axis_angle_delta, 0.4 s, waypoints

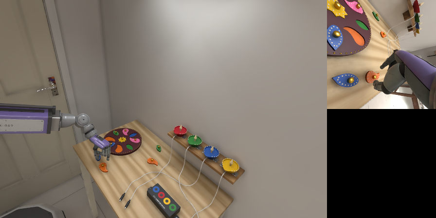R 550 -230 55, -26 -26 -93, 71 -70 0, 21, tips 15 20 122, 15 75 123, 6 37 87, -9 32 78, -18 32 70. Base. Camera 293 -934 825, 59 61 -53, 75 -66 8

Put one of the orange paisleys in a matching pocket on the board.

position: -0.5 -0.5 -0.5; rotation: -0.04 0.05 -1.00 1.6; gripper: 2.0; thumb: 0.0 0.1 0.0; index: 0.0 0.0 0.0; middle: 0.0 0.0 0.0; ring: 0.0 0.0 -0.2; little: 0.0 0.0 0.0
base: 0.0 0.0 0.0
